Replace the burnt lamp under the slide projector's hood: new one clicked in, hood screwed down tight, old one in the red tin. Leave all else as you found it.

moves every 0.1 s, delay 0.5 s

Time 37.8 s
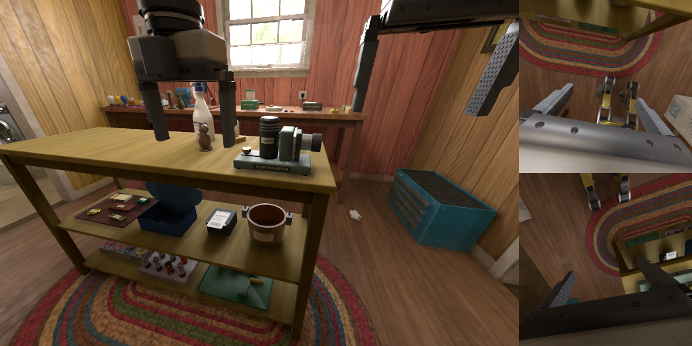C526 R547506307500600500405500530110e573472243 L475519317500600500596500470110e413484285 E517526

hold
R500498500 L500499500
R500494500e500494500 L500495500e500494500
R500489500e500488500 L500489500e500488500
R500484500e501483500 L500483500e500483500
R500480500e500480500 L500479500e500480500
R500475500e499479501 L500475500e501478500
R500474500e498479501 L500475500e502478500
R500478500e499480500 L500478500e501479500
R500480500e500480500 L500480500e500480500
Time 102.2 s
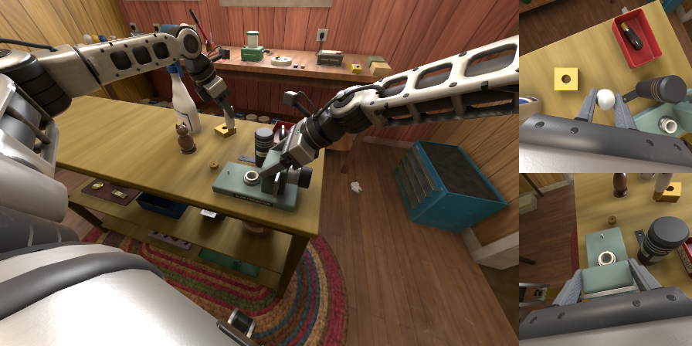C545 R505574334435573521530500595079e575498270 L477567384536591522550501413030e409524318 E527545

L514496463499519500500
L514496463500519499500
L514496463500519500500
L514496463499518500500
L513499465499518500500
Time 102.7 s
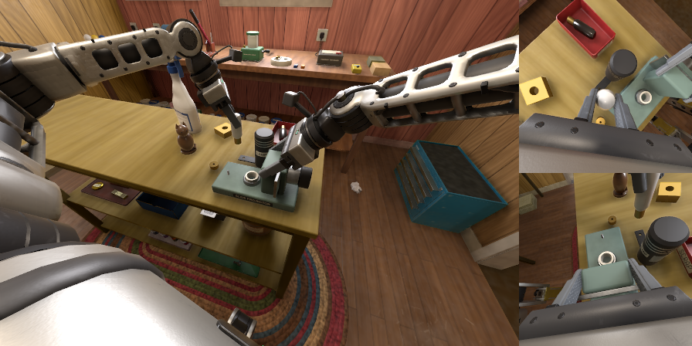C545 R505574334435573521530500595079e575498270 L486564363541591508516501401030e406523316 E527545

L509506474500514500500
L506512484500508500500
L503517493e500501500
L501519498500501500500
L500512500
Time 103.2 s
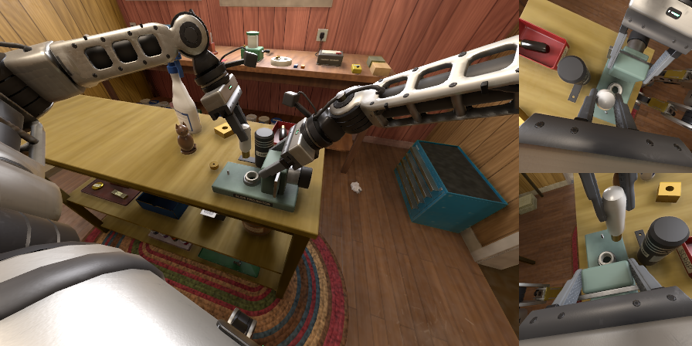C545 R505574334435573521530500595079e575498270 L494562341541591491477500403030e406523316 E527545

hold
hold
hold
L500505500500500500490
L500510500
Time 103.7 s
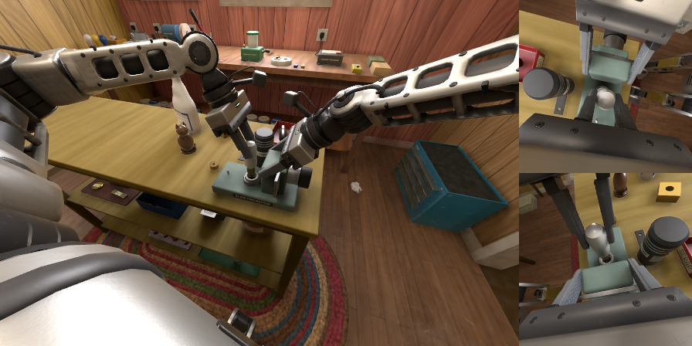C545 R505574334435573521530500595079e575498270 L496569336540591488470500405030e407524317 E527545

L500513500
L500512500
L500510500
L500508500
L500507500
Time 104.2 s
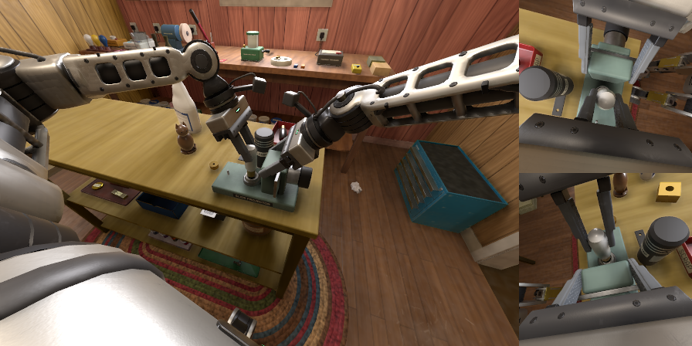C545 R505574334435573521530500595079e575498270 L496572336540591488470500405030e407525317 E527545

L501509500
L501511500
L501512500
L501513500
hold
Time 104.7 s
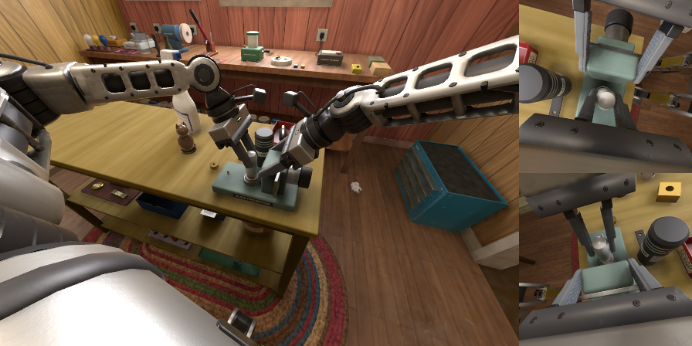C545 R505574334435573521530500595079e575498270 L496576337541591488470501405030e406526317 E527545

hold
L500509500
L500506500
L499502500
L499499500
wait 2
L499499500500500500517
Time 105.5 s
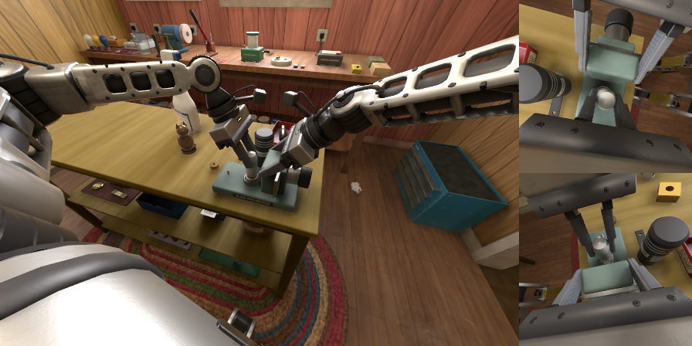C545 R505574334435573521530500595079e575498270 L496576337541591487470500405030e407526317 E527545

hold
hold
hold
L500498500
L500491500
L500483501500500501505
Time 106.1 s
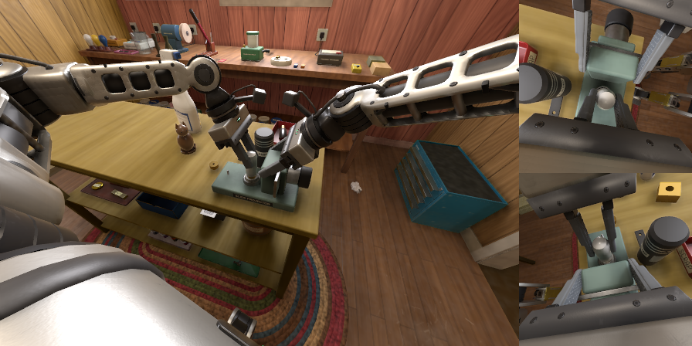C545 R505574334435573521530500595079e575498270 L496575336541590487470500405047e406526317 E527545

L500475502501500503500
L501471505501500505514e509484505
L504474515502500508500e520481511
L508481526504500512513
L511493537505499514500
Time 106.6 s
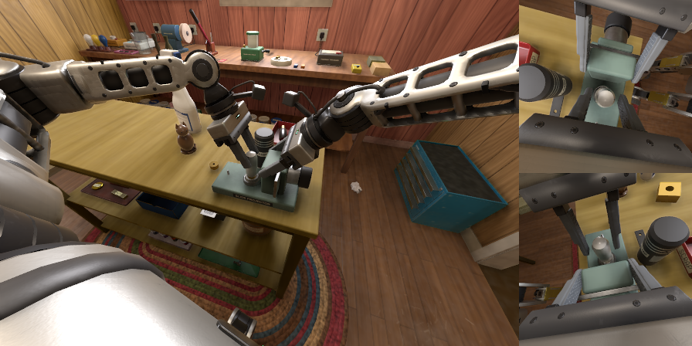C545 R505574334435573521530500595079e575498270 L495571337540591488470500405052e407525317 E527545

L513502542505499515512
L513509541504500515500
L511513537504500514500
L507514528504500511500
L504512517503500507500
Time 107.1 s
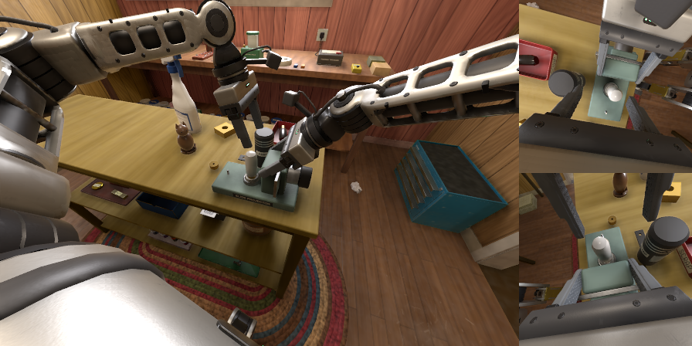C545 R505574334435573521530500595079e575498270 L499560350521598494471500404090e420517324 E527545

L502508508502500504500
hold
hold
hold
L500509500500500500486e498499499
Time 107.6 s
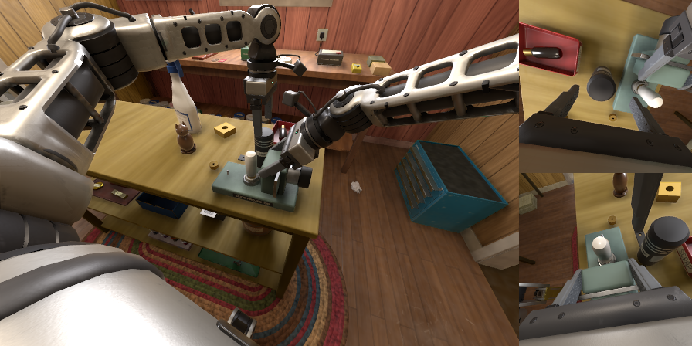C545 R505574334435573521530500595079e575498270 L503565365501600499471499404091e440515330 E527545

L500517500
L500523500
L500526500
L499523500
L500516500501500499500
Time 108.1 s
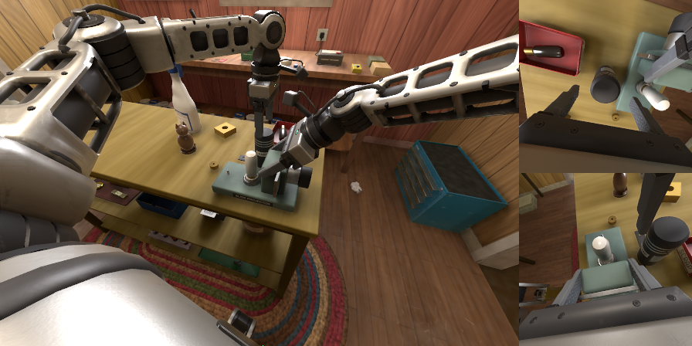C545 R505574334435573521530500595079e575498270 L504568365500600500470500404085e441515330 E527545

L500509500
L500504500500500500500
hold
hold
L500500500500500500479
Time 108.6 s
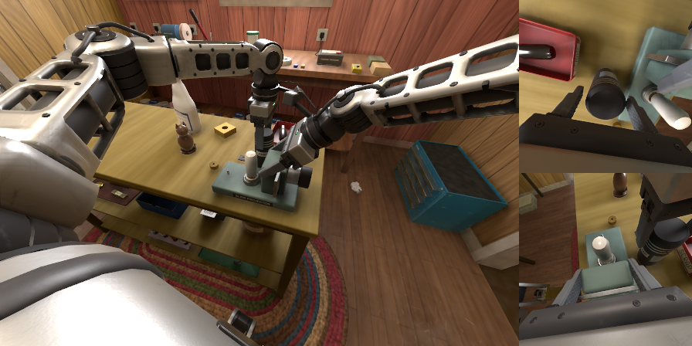C545 R505574334435573521530500595079e575498270 L504579365500600500470500405077e440520331 E527545

hold
hold
hold
hold
hold
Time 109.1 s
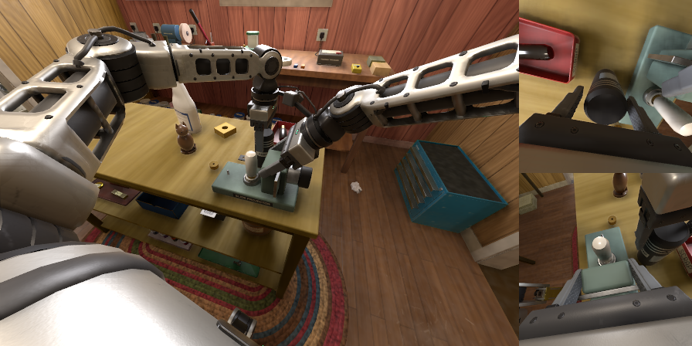C545 R505574334435573521530500595079e575498270 L504580365500600500470500405061e440520331 E527545

L500488500
L500475499
L499461497
L498452494e498478495
L496447489e496475493
L495448483e493477492
L492452476e489479491
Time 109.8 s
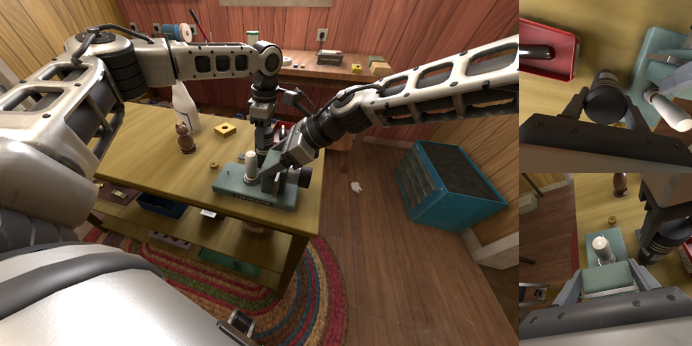C545 R505574334435573521530500595079e575498270 L504575365500600500470500405060e440519330 E527545

L490458469
L487470461
L486483458
L488504464499499499500
L492522473
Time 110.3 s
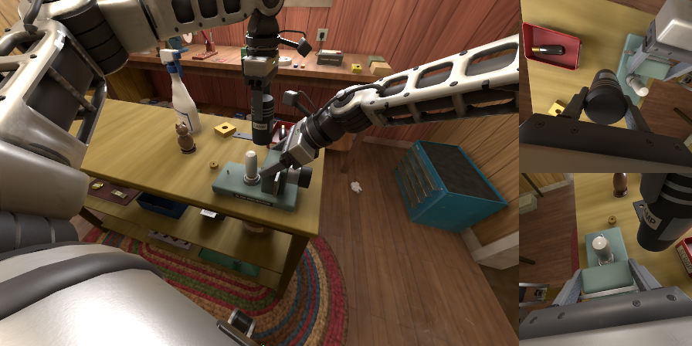C545 R505574334435573521530500595079e575498270 L501548357500600500470501404060e437507327 E527545

L496533486e488510499
L499536496
L500536500
L500535500
L500531500
